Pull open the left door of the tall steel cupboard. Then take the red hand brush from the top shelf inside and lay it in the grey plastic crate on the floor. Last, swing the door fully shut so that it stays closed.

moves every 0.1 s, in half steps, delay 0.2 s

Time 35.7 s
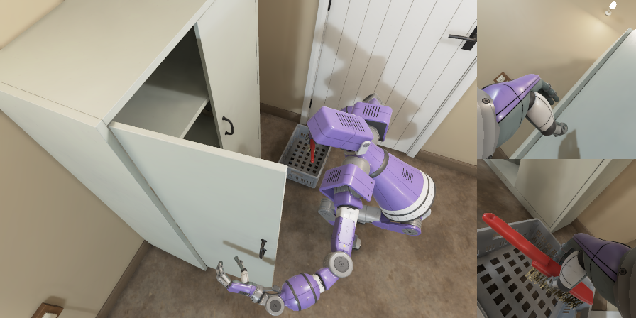C556 R602933556501600504401500511029t515523624i521568625m504568625r488567622e670825544 L471790322461498592586534537050t515486624i521421625m504420625r488420622e575802321

R498534501e500534500 L502536499e499534503
R500534500e502534499 L501534497e499534503
R498526501e502528499 L502526499501500502500e498530501
R500518500e500518500 L502518499e500520500
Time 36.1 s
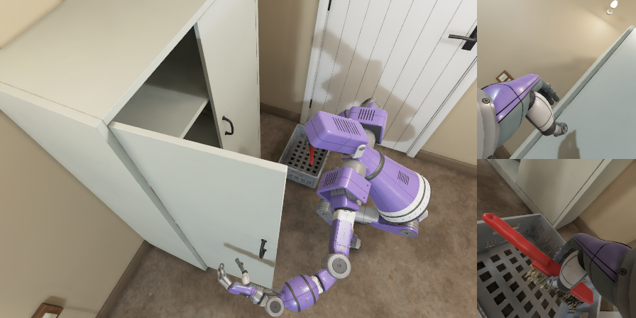C556 R602939556501600504401500511029t515523624i521568625m504568625r488567622e670833544 L471796322461498592586534537050t515486624i521421625m504420625r488420622e575810321

R500512500e499512498 L500514500e500512500
R500506500e499504498 L500508500
R500502500e499502498 L500504500
hold
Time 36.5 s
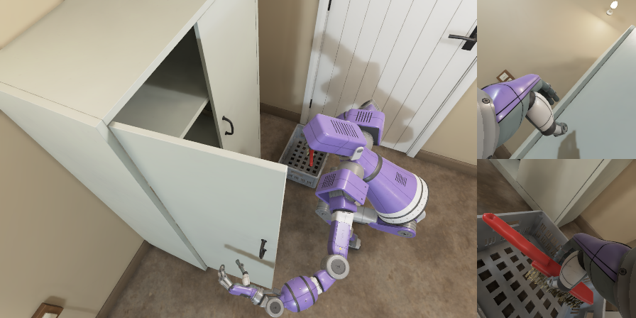C556 R601944556501600504401500511029t515523624i521568625m504568625r488567622e670837544 L471801322461497592586534537050t515486624i521421625m504420625r488420622e574815321

hold
hold
R500514500501502502500
R500534500501504502500
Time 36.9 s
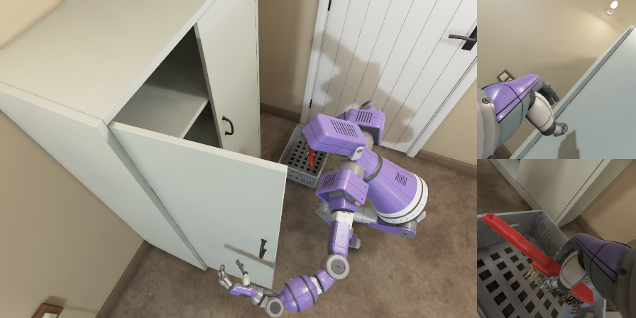C556 R601944556501600504401500511029t515523624i521568625m504568625r488567622e670838544 L471801322461497592586534537050t515486624i521421625m504420625r488420622e574815321

R499558503500506500500i499478492r501492497
R500576504500508500500
R499586503500508500500
R499588503500508500500
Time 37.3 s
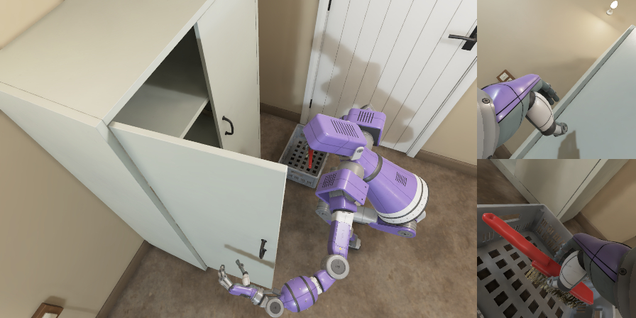C556 R601954557500600504401500515029t515523624i521568625m504568625r488567622e667844541 L471801322461497592586534537050t515486624i521421625m504420625r488420622e574815321

R498580504502508499500
R499572503502506499500
R501552502
R501536502
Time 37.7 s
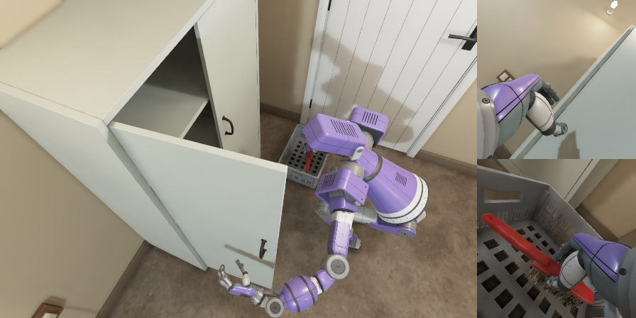C556 R601972557500600504402500520029t515523624i521568625m504568625r488567621e654857535 L471801322461497592586534537050t515486624i521421625m504420625r488420622e574815321

R501520502
R499510503
R501504502
hold
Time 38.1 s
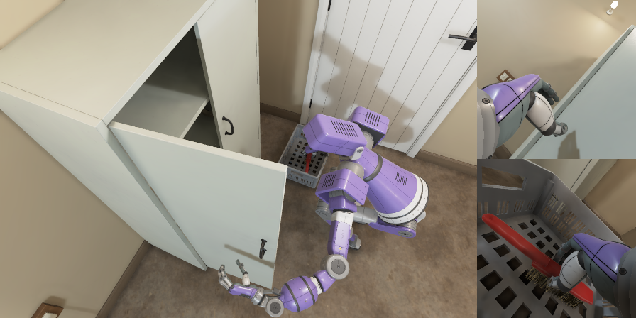C556 R601979557500600504402499521029t515523624i521568625m504568625r488567621e644864530 L471801322461497592586534537050t515486624i521421625m504420625r488420622e574815321

hold
R503500501t499531490i499484495m500490497r501495498
Rt499511498i499494499m500497499r500498500
Rt500499500i500501500m500501500r500501500
R500498500t500499500m500501500r500501500
Rt500499500i501502500m500502500r500502500
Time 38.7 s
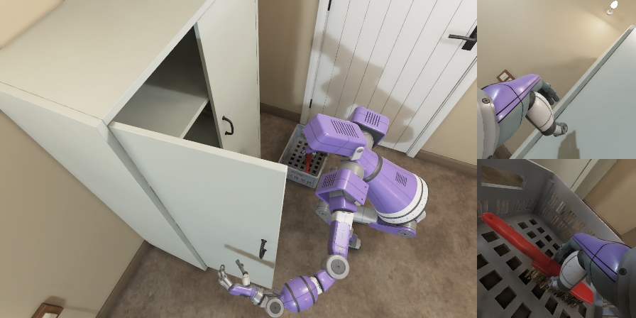C556 R601979557501600504402500521030t515523624i521568625m504568626r488567621e644864529 L471801322461497592586534537050t515486624i521421625m504420625r488420622e574815321

R500496500500502500500t500499500i500502500m500502500r500502500
R502490499t500495499i500506500m500505500r500506500
R502476499t500491499i500511500m500510499r500511500
R500448500t500487500i500516501m500514500r500513500
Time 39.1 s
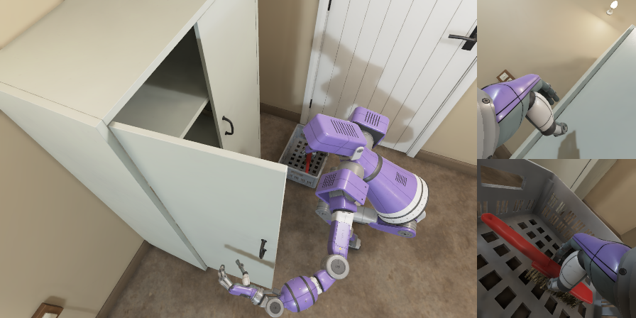C556 R601978557501600504402500521035t515520625i522571625m504570626r488569622e645863530 L471801322461497592586534537050t515486624i521421625m504420625r488420622e574815321

R500420500i500513500m500513499r500514500
R500398500i499506500m500508500
R499388498
R496386498
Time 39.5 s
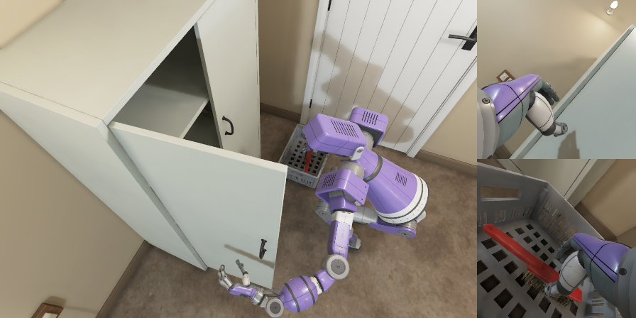C556 R602968557501600504402500522061t515508624i522586626m504584625r488583622e657856535 L471801322461497592586534537050t515486624i521421625m504420625r488420622e574815321

R497388499
R499398498
R499412498
R499438498
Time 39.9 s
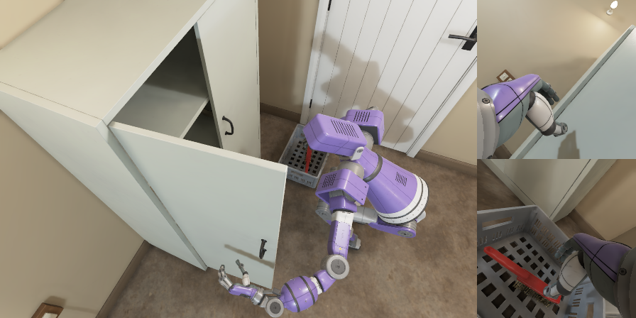C556 R601947557501600505402500522066t515506624i521587625m504587625r488588622e674842538 L471801322461497592586534537050t515486624i521421625m504420625r488420622e574815321

R499462498
R499484498
hold
R500500500
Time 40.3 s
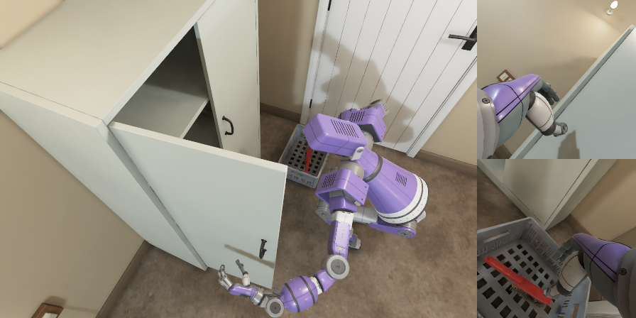C556 R601929557501600505402500522066t515506624i521587625m504587625r488588622e680832540 L471801322461497592586534537050t515486624i521421625m504420625r488420622e574815321

hold
L502500503
L511500515
L519500528
L527500542
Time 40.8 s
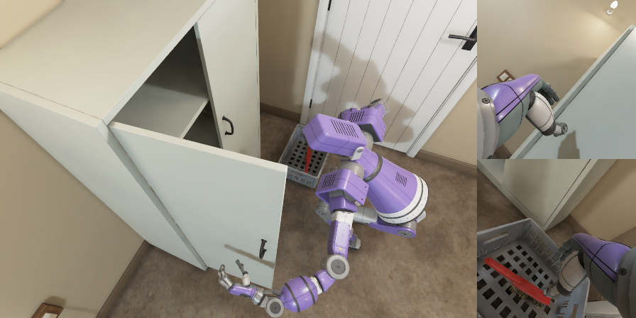C556 R601929557501600504402500522066t515506624i521587625m504587625r488588622e680832541 L471801322461497592586534537050t515486624i521421625m504420625r488420622e575815321

L529500550
L529500550500498500500
L524500551500496500500
L523498560500494500500e549502497
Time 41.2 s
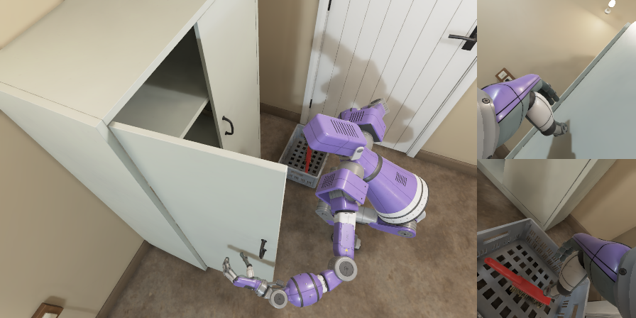C556 R601929557501600504402500522066t515506624i521587625m504587625r488588622e680832541 L475801329461498592586534537050t515486624i521421625m504420625r488420622e584819320

L525500571500490500500t501503501
L525500587500488500500
L523500600500486500500
L515500607500486500500
